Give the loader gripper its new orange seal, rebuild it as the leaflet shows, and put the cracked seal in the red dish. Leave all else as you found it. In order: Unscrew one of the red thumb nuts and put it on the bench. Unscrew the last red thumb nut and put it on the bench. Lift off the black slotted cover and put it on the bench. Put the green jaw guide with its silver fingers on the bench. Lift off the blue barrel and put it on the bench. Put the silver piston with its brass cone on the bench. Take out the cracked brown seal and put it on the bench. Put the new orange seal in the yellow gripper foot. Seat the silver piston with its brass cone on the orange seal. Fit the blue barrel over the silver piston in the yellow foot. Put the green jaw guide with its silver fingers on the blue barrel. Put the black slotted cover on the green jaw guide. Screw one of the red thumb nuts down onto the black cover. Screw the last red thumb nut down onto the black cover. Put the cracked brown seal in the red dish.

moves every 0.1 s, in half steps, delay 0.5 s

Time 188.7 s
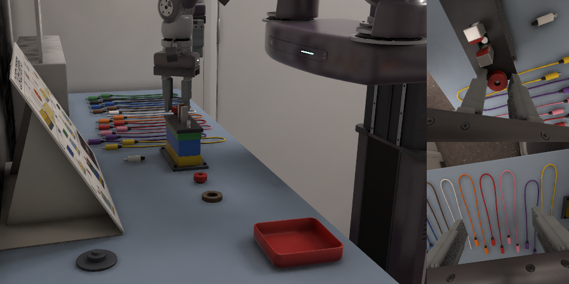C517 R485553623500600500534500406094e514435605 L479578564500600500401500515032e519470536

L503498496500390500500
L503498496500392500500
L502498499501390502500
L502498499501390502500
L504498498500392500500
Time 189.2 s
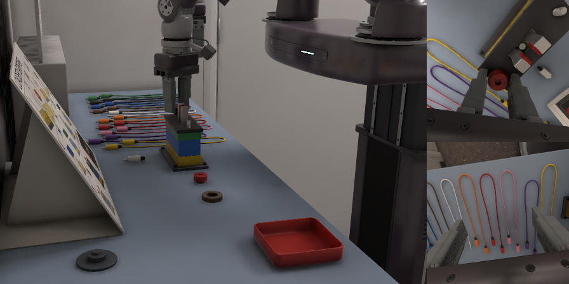C517 R485553623500600500534500406094e514435605 L479578564500600500436500423032e519470536

L504498498500392500500
L504498498501390502500
L504498498501392502500
L504498498500392500500
L504498498500392500500
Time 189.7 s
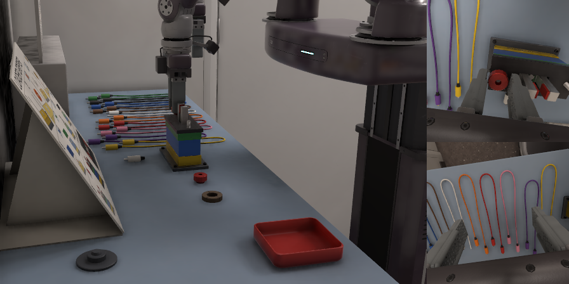C517 R485553623500600500534500406094e514435605 L479578564500600500534500406032e519470536

L502498499501390502500
L502498499501390502500
L504498498500398500500
L504498498500436500500
hold
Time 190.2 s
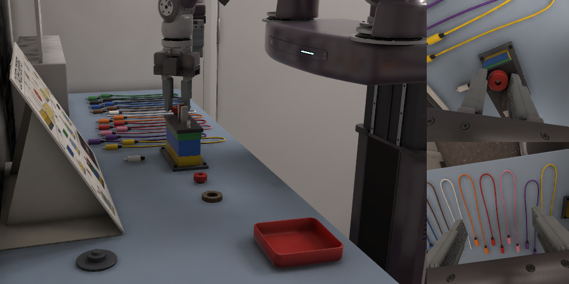C517 R485553623500600500534500406094e514435605 L479578564500600500598500480032e519470536

hold
L502498499500500500492
hold
hold
hold
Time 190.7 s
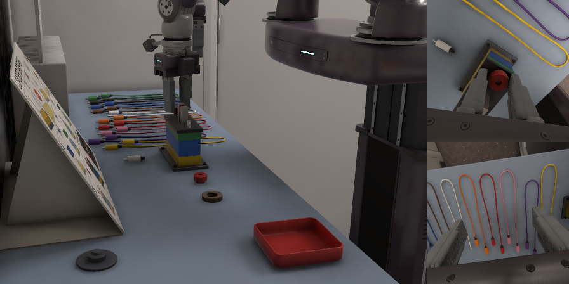C517 R485553623500600500534500406094e514435605 L479578564500600500577500564032e519470536

hold
hold
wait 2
L502498499498508501496
L501498497498546501500
L501498497500586500500
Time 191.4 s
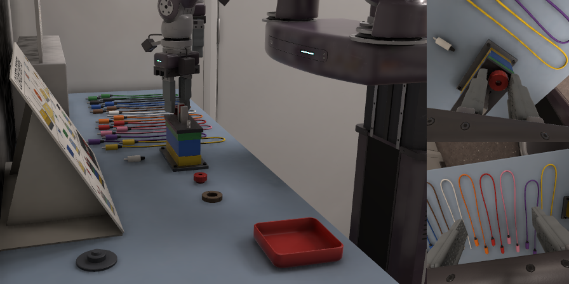C517 R485553623500600500534500406094e514435605 L479578564500600500576499565027e519470536

L501498497500606500500
L501498497500610500500
L501498497500610500500
L501498497500610500500
L501498497500610500500
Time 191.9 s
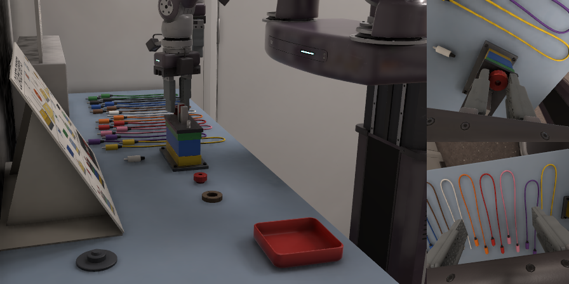C517 R485553623500600500534500406094e514435605 L479578564500600500589500546027e520470536

L501498497499608498500
L501498497499610498500
L502498499500610500500
L502498499500610500500
L502498499499610498500
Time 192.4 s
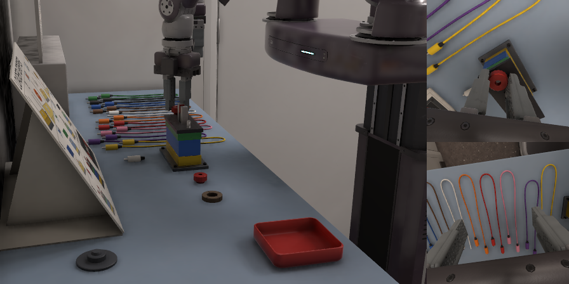C517 R485553623500600500534500406094e514435605 L479578564500600500585500447027e520470536

L502498499500610500500
L502498499500610500500
L502498499500610500500
L502498499500610500500
L502498499500610500500
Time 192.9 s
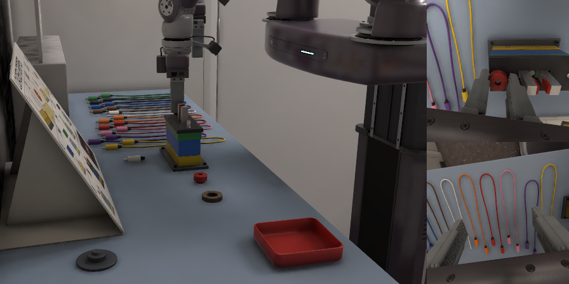C517 R485553623500600500534500406094e514435605 L479578564500600500499500400027e519470536

L502498499500610500500
L502498499500608500500
L502498499500610500500
L502498499499610498500
L502498499499608498500
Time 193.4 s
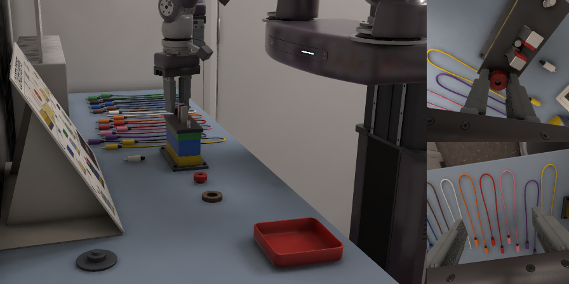C517 R485553623500600500534500406094e514435605 L479578564500600500413500450027e519470536

L502498499500608500500
L502498499500610500500
L502498499500610500500
L502498499500610500500
L501498497500608500500
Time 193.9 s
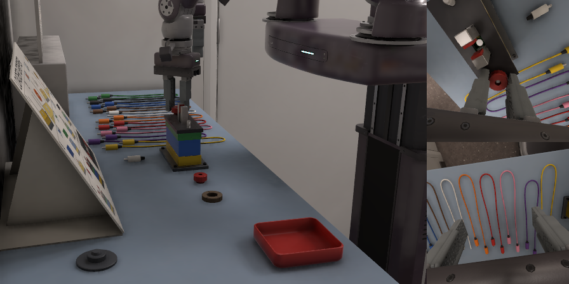C517 R485553623500600500534500406094e514435605 L479578564500600500413500549027e519470536

L501498497502602499500
L501498497500564500500
L502498499500522500500
hold
hold
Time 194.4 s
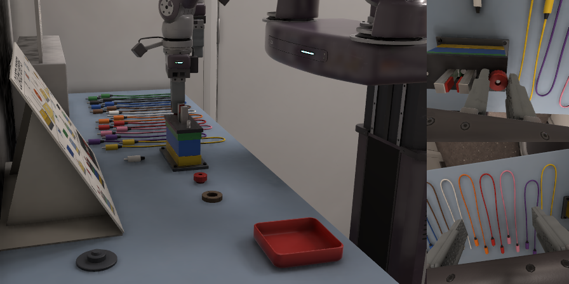C517 R485553623500600500534500406094e514435605 L479578564500600500497500600027e519470536

L502498499500500500510
L502498499500500500505
hold
hold
L504500498501492502500
L504498498501454502500
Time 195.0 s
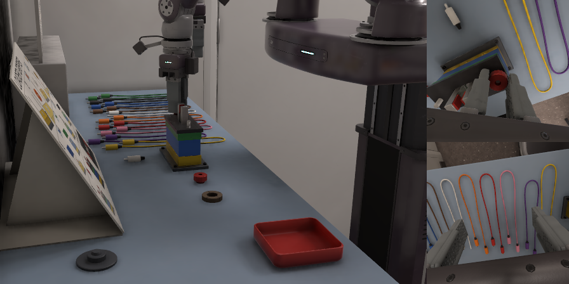C517 R485553623500600500534500406094e514435605 L479578564500600500535500594027e519470536

L504498498500414500500
L502498499500394500500
L502498499500390500500
L502498499500390500500
L502498499500392500500
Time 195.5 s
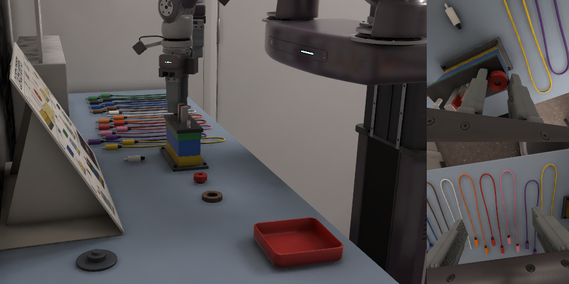C517 R485553623500600500534500406094e514435605 L479578564500600500533500594032e519470536

L502498499501392502500
L502498499499392503500
L502500499500390500500
L502500499500390500500
L502498499500390500500
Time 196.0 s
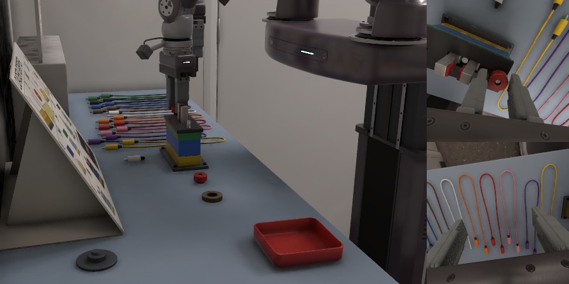C517 R485553623500600500534500406094e514435605 L479578564500600500443500582032e519470536

L502498499500390500500
L501498497500390500500
L501498497500390500500
L501498497500390500500
L504498498501390502500
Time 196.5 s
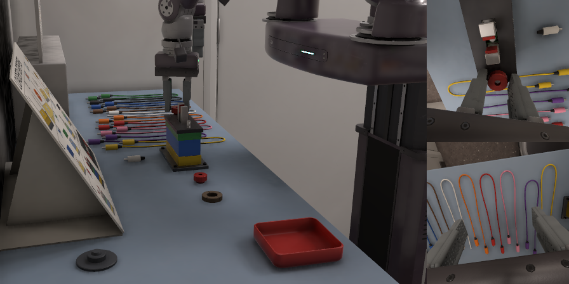C517 R485553623500600500534500406094e514435605 L479578564500600500400500495032e519470536

L504498498501392502500
L504498498500392500500
L501498497500390500500
L501498497500392500500
L504498498501392502500
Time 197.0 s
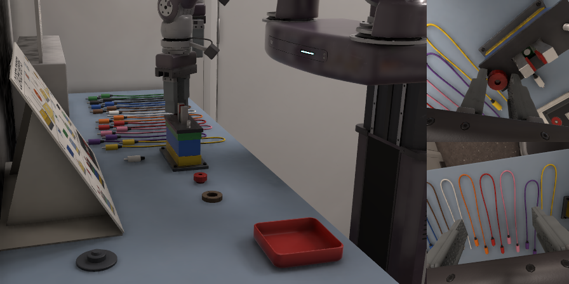C517 R485553623500600500534500406094e514435605 L479578564500600500454500411032e519470536

L504498498501390502500
L504498498500390500500
L504498498500390500500
L502498499500390500500
L502498499500392500500
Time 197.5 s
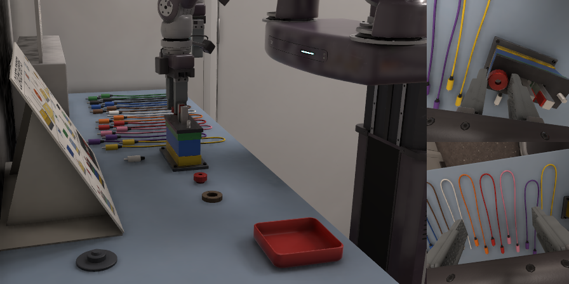C517 R485553623500600500534500406094e514435605 L479578564500600500552500414032e519470536

L504498498499392503500
L504500500499398503500
L504498500500436500500
L502498499500478500500
hold
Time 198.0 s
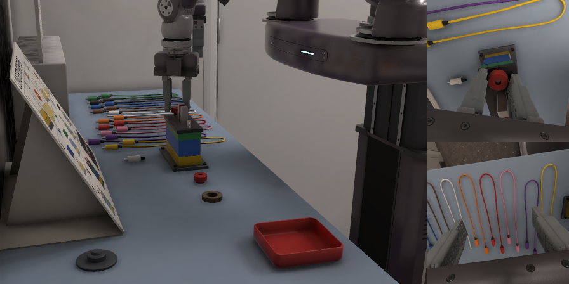C517 R485553623500600500534500406094e514435605 L479578564501600500600499501032e519470536

L502498499500500500492
hold
hold
hold
L502498499500508500500
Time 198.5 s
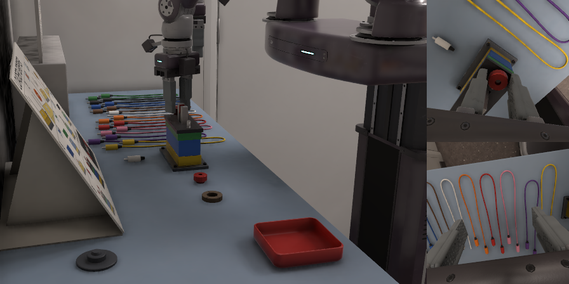C517 R485553623500600500534500406094e514435605 L479578564500600500576500565032e519470536

L501498497500546500496
L501498497500588500500
L501500497500608500500
L501500497500608500500
L501498497500608500500
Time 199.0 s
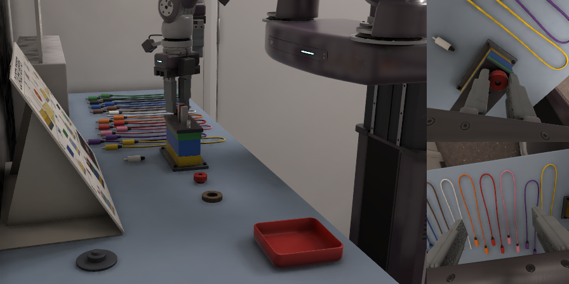C517 R485553623500600500534500406094e514435605 L479578564500600500576500565027e519470536

L501498497500610500500
L501498497499610498500
L501498497499608498500
L501500497500608500500
L501500497500608500500
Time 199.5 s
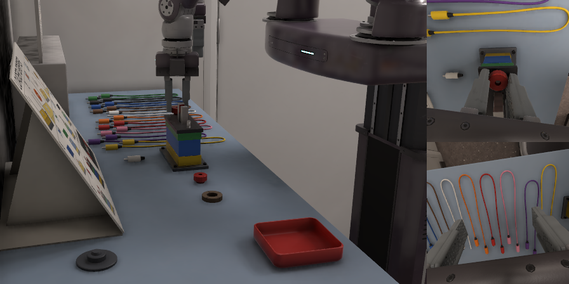C517 R485553623500600500534500406094e514435605 L479578564500600500600500496027e519470536

L502500499499610498500
L502500499499610498500
L502500499500610500500
L502500499500608500500
L502500499500610500500
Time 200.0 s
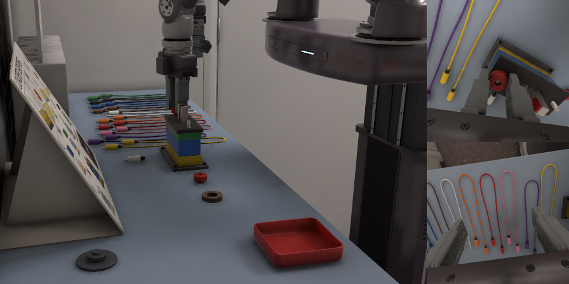C517 R485553623500600500534500406094e514435605 L479578564499600500548500412027e519470536

L502500499500610500500
L502500499500608500500
L502498499500610500500
L502498499500610500500
L502498499500610500500
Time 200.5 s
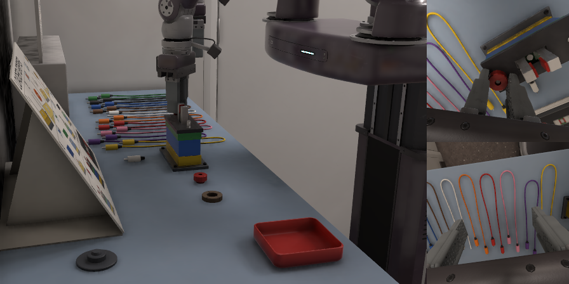C517 R485553623500600500534500406094e514435605 L479578564500600500449500414027e519470536

L502500499500608500500
L502500499500610500500
L502500499500608500500
L502500499500608500500
L502500499500610500500
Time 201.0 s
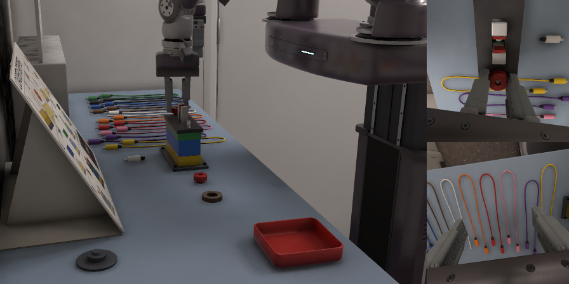C517 R485553623500600500534500406094e514435605 L479578564500600500400500500027e519470536

L502500499500608500500
L502498499500610500500
L501498497500602500500
L501498497500564500500
L502498499500522500500
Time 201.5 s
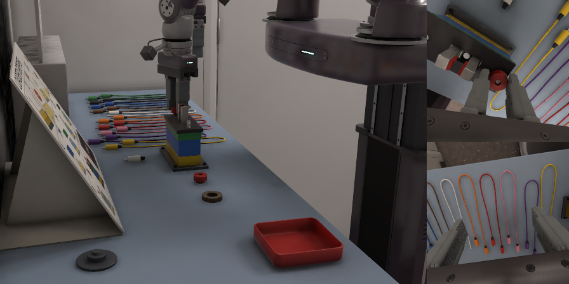C517 R485553623500600500534500406094e514435605 L479578564500600500448500586027e519470536

hold
hold
L502498499500500500510
L502498499500500500505
L504500498500492500500
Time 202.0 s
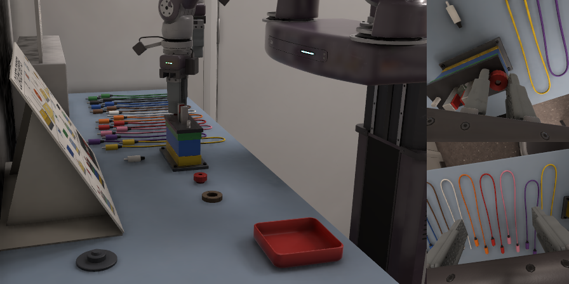C517 R485553623500600500534500406094e514435605 L479578564500600500534500594027e519470536

L504500498500454500500
L504498498500412500500
L502498499498394501500
L502498499498392501500
L502498499500390500500
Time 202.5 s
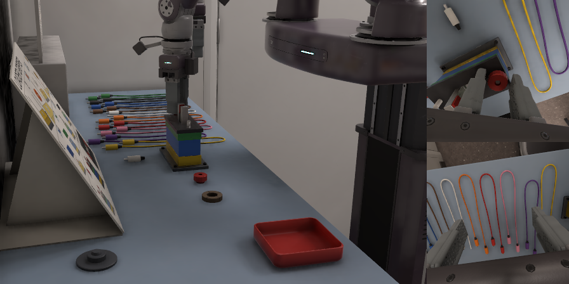C517 R485553623500600500534500406094e514435605 L479578564500600500535500594032e519470536

L502498499501390502500
L502498499501392502500
L502498499500392500500
L502498499500392500500
L502498499500390500500
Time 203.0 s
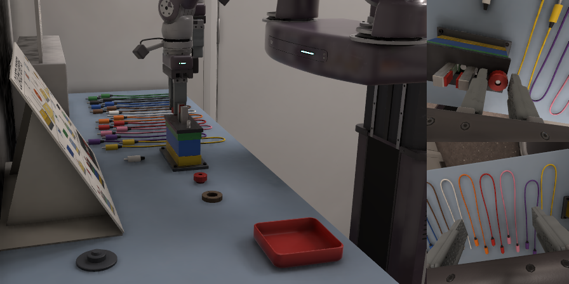C517 R485553623500600500534500406094e514435605 L479578564500600500462500592032e519470536

L502498499500390500500
L501498497500392500500
L501498497500390500500
L501498497500390500500
L502498499500390500500
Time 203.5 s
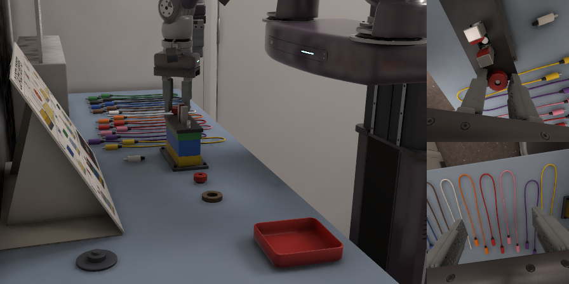C517 R485553623500600500534500406094e514435605 L479578564500600500401500515032e519470536

L502498499500392500500
L502498499500390500500
L503498496501390502500
L503500496499390503500
L504498498500392500500
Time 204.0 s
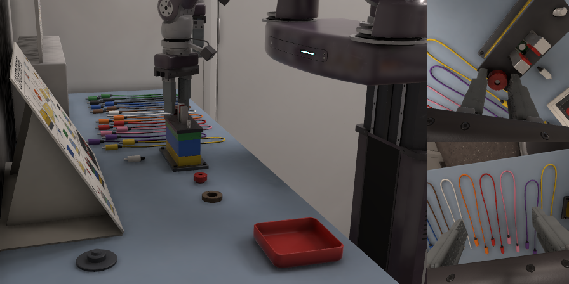C517 R485553623500600500534500406094e514435605 L479578564500600500437500423032e519470536

L504498498500392500500
L502498499501392502500
L502498499501392502500
L504498498500390500500
L504498498500392500500
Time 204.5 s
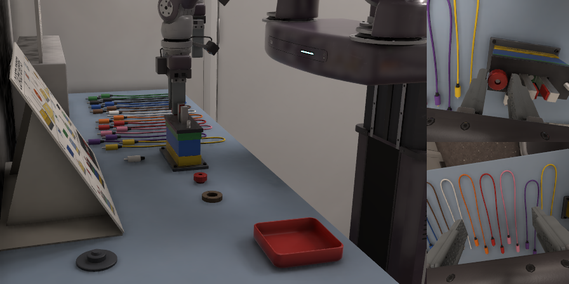C517 R485553623500600500534500406094e514435605 L479578564500600500534500406032e519470536

L504498498501392502500
L504498498501390502500
L504498500500398500500
L503500501500436500500
L502500499498478501500
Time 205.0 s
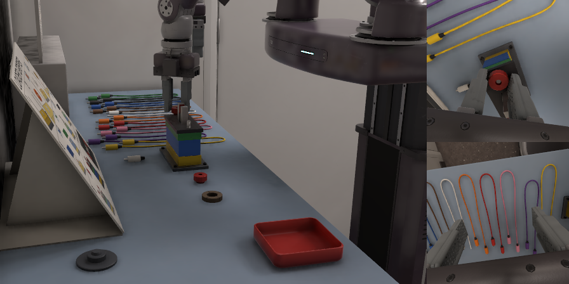C517 R485553623500600500534500406094e514435605 L479578564500600500598500481032e519470536

hold
L502498499500500500492
hold
hold
hold
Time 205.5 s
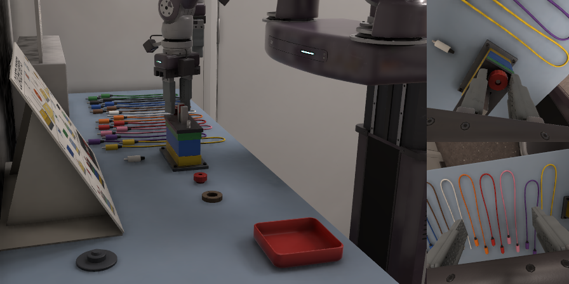C517 R485553623500600500534500406094e514435605 L479578564500600500577500564032e519470536

L501498497500508500500
L501498497500546500496
L501498497500588500500
L501498497500606500500
L501498497500610500500
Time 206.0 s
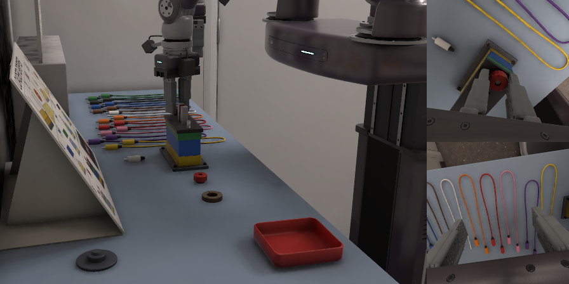C517 R485553623500600500534500406094e514435605 L479578564500600500576500565027e519470536

L501498497502610499500
L501498497502608499500
L501498497500610500500
L501498497498608501500
L501498497498610501500
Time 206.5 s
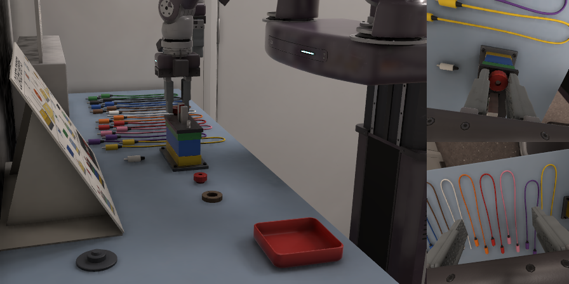C517 R485553623500600500534500406094e514435605 L479578564500600500599500517027e519470536

L501498497499610498500
L499498498499610498500
L499498498500608500500
L500498500500608500500
L500498500500610500500
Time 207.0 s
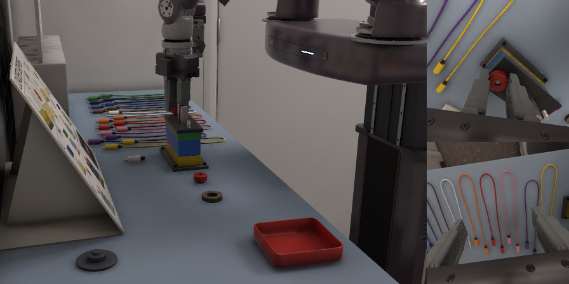C517 R485553623500600500534500406094e514435605 L479578564500600500565500424027e519470536

L502498499500608500500
L502498499500608500500
L502498499500608500500
L502498499500610500500
L502498499500608500500
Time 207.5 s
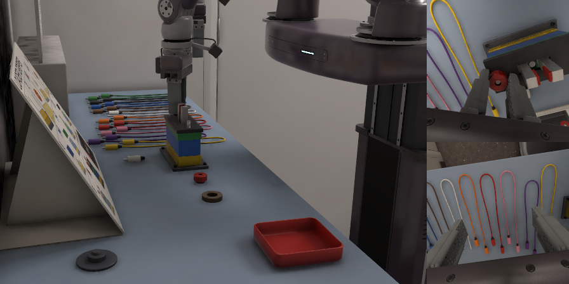C517 R485553623500600500534500406094e514435605 L479578564500600500467500405027e519471536

L502498499500610500500
L502498499502608499500
L502498499502610499500
L502498499500610500500
L502498499500608500500
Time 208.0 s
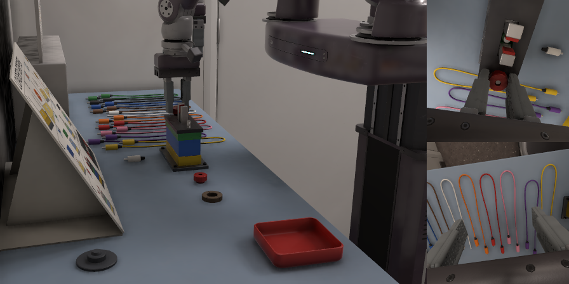C517 R485553623500600500534500406094e514435605 L479578564500600500402500479027e519471536

L502498499500610500500
L502498499500610500500
L501498497500608500500
L501498497500600500500
L501498497500564500500
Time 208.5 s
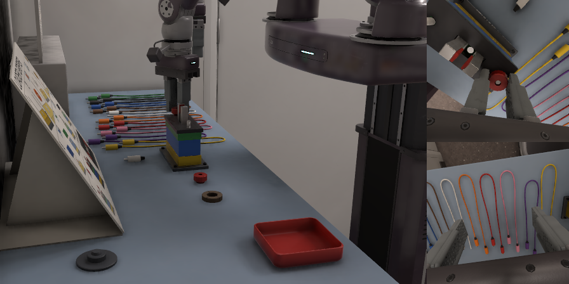C517 R485553623500600500534500406094e514435605 L479579564500600500432500573027e519471536

L502498499500522500500
L502498499500504500500
hold
L502498499500500500510
L502498499500500500505
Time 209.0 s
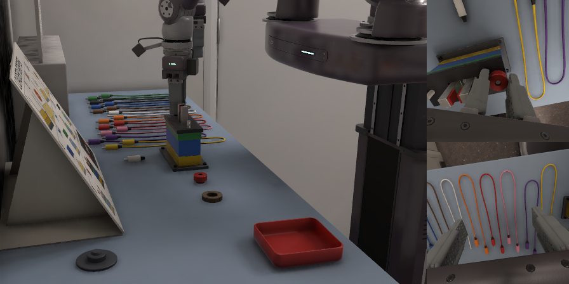C517 R485553623500600500534500406094e514435605 L479579564500600500525500597027e519470536

L504498498500492500500
L504498498500454500500
L504498498500414500500
L502498499501394502500
L502498499501392502500
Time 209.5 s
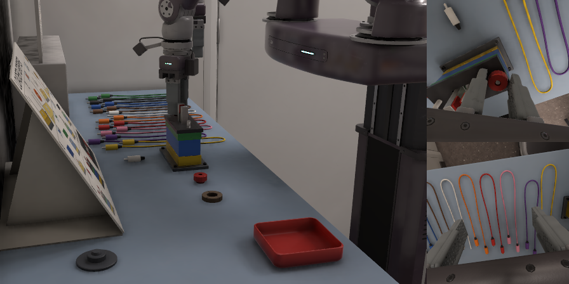C517 R485553623500600500534500406094e514435605 L479578564500600500535500594037e519470536

L502498499500390500500
L502498499500392500500
L502498499500392500500
L502498499500390500500
L502498499500392500500
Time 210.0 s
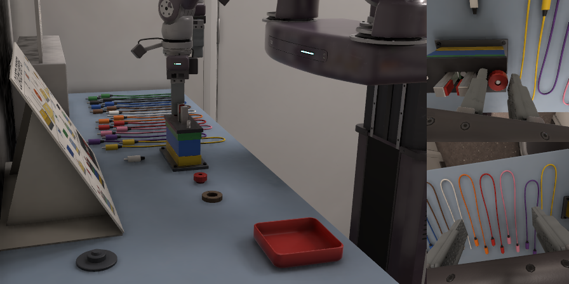C517 R485553623500600500534500406094e514435605 L479578564500600500482500598032e519470536

L502498499500392500500
L502498499500390500500
L501498497498390501500
L501498497498392501500
L502500499500390500500
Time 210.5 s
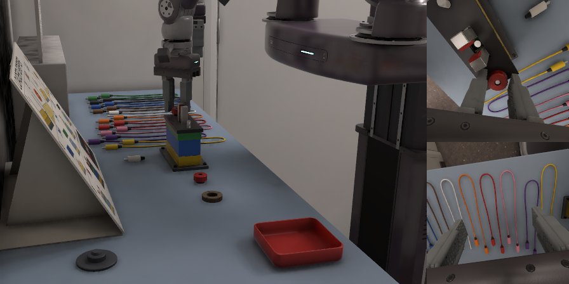C517 R485553623500600500534500406094e514435605 L479578564500600500406500534032e519470536

L502500499501390502500
L501498497501392502500
L503498496500392500500
L503498496500390500500
L504498498501390502500
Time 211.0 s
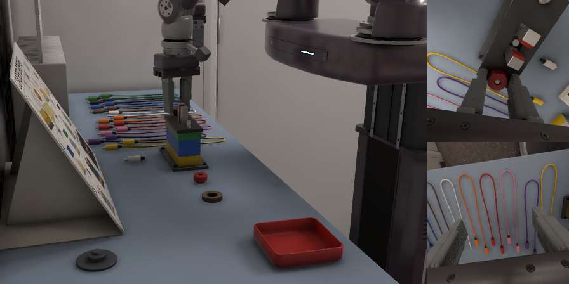C517 R485553623500600500534500406094e514435605 L479578564500600500422500437032e519470536

L504498498501392502500
L504498498500390500500
L502498499500392500500
L504498498501392502500
L504498498501392502500
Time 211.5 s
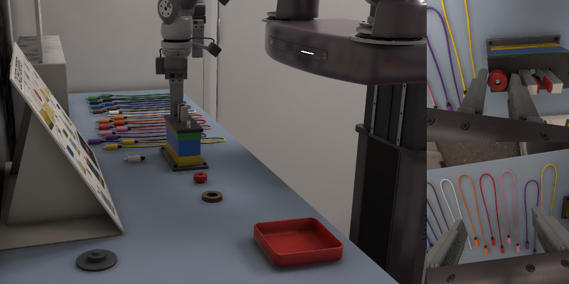C517 R485553623500600500534500406094e514435605 L479578564500600500514500401032e519471536

L504498498500390500500
L504498498500390500500
L502498499501392502500
L503498501499398503500
L504498500500436500500
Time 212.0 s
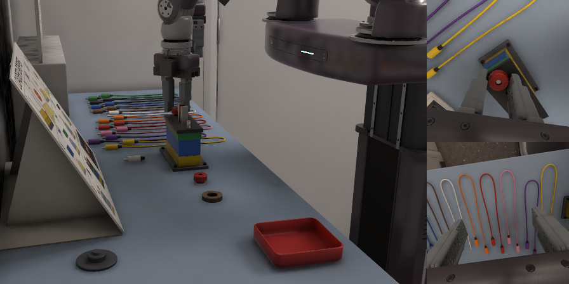C517 R485553623500600500534500406094e514435605 L479578564500600500592500461032e519470536

L504498498500478500500
hold
L502498499500500500487
hold
hold
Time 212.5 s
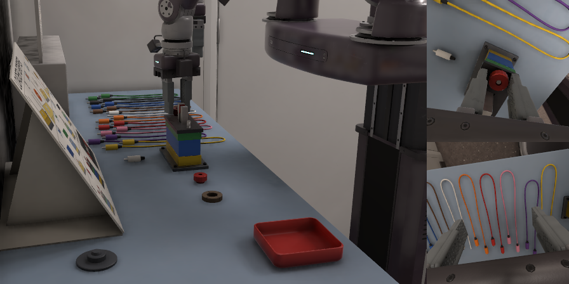C517 R485553623500600500534500406094e514435605 L479578564500600500582500557032e519470536

hold
L502498499500508500500
L502498499500546500490
L501500497500588500500
L501500497500606500500
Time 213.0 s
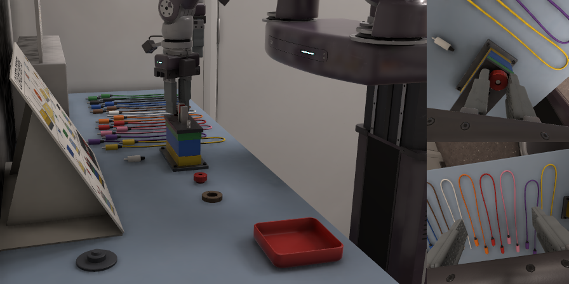C517 R485553623500600500534500406094e514435605 L479578564500600500576500565027e519470536

L501500497500608500500
L502500499500608500500
L502500499499608498500
L502500499499608498500
L502500499499610498500
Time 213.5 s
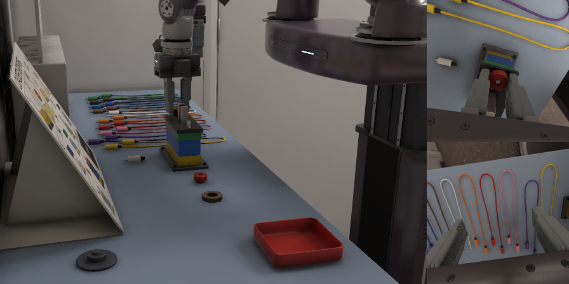C517 R485553623500600500534500406094e514435605 L479578564500600500596500526026e519470536

L502500499499610498500
L502500499499610498500
L502500499499608498500
L502500499499608498500
L502498499500610500500
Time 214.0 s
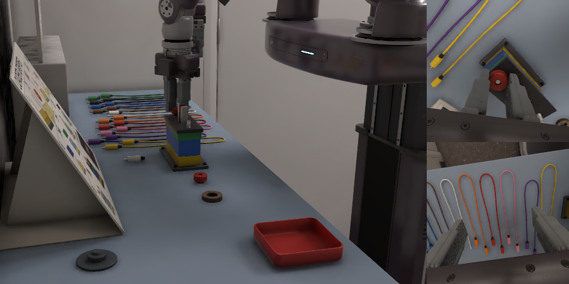C517 R485553623500600500534500406094e514435605 L479578564500600500573500431026e519470536

L502500499500610500500
L502500499500608500500
L502500499500608500500
L502500499500610500500
L502500499500606500500
